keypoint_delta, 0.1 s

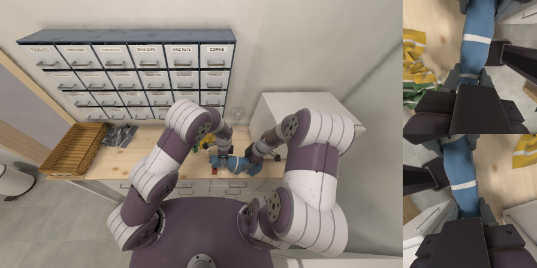R 241 657 328, -18 98 3, 20 1 98, 43. L 122 657 348, 13 99 -4, -19 -1 -98, 45. Base. Head 0 52. Camera 828, 0 78 62, 100 0 0

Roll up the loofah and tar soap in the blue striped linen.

R520499509502501506504501496 L523499516500500504503500494 B500500500 E501500
